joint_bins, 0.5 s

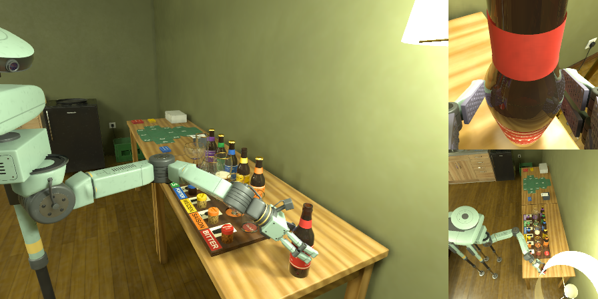R joints -33 88 87 97 134 56 -56, 923 -215 99, 77 -29 -57, -36 -93 0, 81. Torso joints 594. Base. Camera 504 -740 602, 28 90 -33, 96 -29 2

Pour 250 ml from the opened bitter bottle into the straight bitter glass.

128 128 128 128 128 128 128 102 128 128 128 128
